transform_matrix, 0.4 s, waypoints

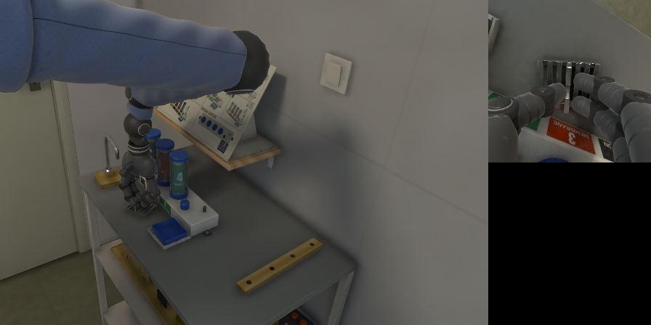R 751 -76 34, 1 2 -100, 7 100 2, 7, tips 0 -15 176, 15 14 178, -15 14 178. Base. Camera -124 -708 814, 81 28 -51, 37 -92 8
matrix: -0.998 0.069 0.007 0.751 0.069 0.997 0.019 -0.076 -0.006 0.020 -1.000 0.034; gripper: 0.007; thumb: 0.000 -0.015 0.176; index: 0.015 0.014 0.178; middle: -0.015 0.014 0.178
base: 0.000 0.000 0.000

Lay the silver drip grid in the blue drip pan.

matrix: -0.984 0.179 0.009 0.727 0.179 0.984 0.021 -0.097 -0.005 0.022 -1.000 0.064; gripper: 0.000; thumb: 0.000 -0.009 0.174; index: 0.015 0.009 0.176; middle: -0.015 0.008 0.176
